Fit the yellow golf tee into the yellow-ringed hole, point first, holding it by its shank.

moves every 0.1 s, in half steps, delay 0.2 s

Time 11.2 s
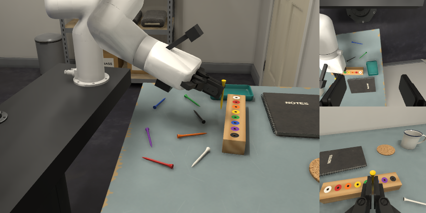C527 R530574420587535465463500407003e419481394 L498521475500600500521500598089e435479557

R530514523
R519516512
R506516505
R502514502
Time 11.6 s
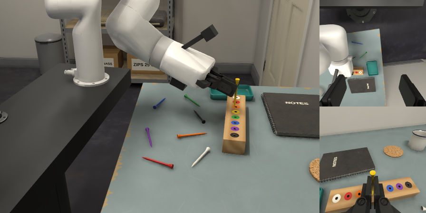C527 R537576425587535464462500407003e423485400 L498521475500600500521500598089e435479557

R500512500
R500514498
R500516500
R500520502
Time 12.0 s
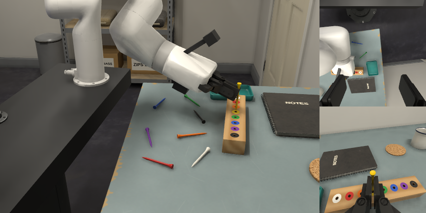C527 R538579425587535465463500407003e424486401 L498521475500600500521500598089e435479557

R500522500
R500522500
R500518500
R500516500
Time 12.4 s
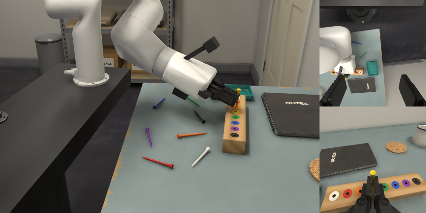C527 R538583425587535465463500407003e425488403 L498521475500600500521500598089e435479557

R500508500
hold
hold
R500502500
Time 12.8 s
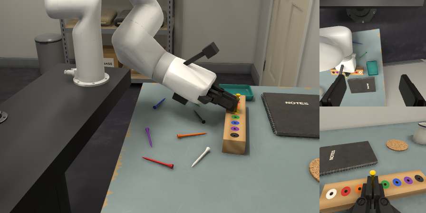C527 R538585426587534465462500407003e426489405 L498521475500600500521500598089e435479557

R500500500500500500514
hold
R500498500
hold
R498496500500500500522
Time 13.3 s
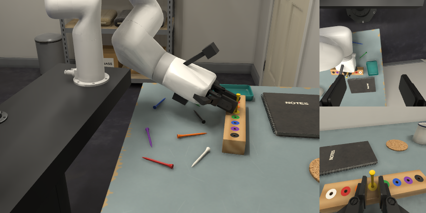C527 R538586425587534465462500407020e426489405 L498521475500600500521500598089e435479557

R492492503
R483480508500500500540
R467464515500500500537
R455448518500500500538
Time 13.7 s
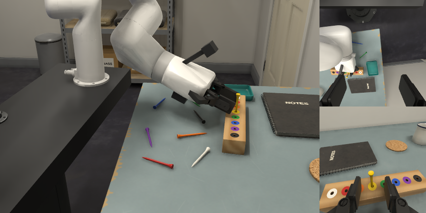C527 R536583426587534465463500407051e425488403 L498521475500600500521500598089e435479557

R452438520
R453440518
R463454513
R477468510
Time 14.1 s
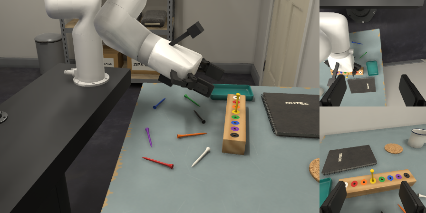C527 R528573429587534465463500407089e420483398 L498521475500600500521500598089e435479557

R488484503
hold
hold
hold
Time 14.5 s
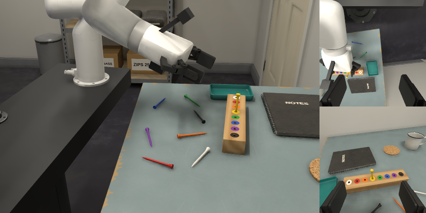C527 R523568431587534465463500407089e416479392 L498521475500600500521500598089e435479557

hold
hold
hold
hold
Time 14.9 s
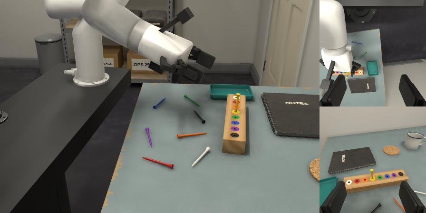C527 R524568431587534465463500407089e416479392 L498521475500600500521500598089e435479557

hold
hold
hold
hold
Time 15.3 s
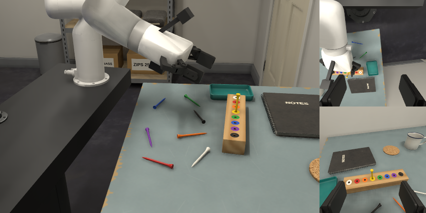C527 R524568431587534465463500407089e416479392 L498521475500600500521500598089e435479557

done
